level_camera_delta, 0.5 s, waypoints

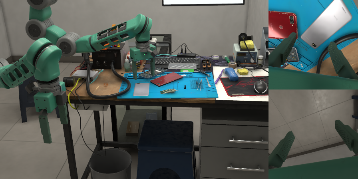R -270 565 960, 0 100 0, 26 0 97, 104. L 14 647 1559, 0 100 0, -91 0 -42, 80. Base. Camera 707, -2 42 91, 100 5 0

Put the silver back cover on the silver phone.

R500500500 L484493488500555501500 B500500500
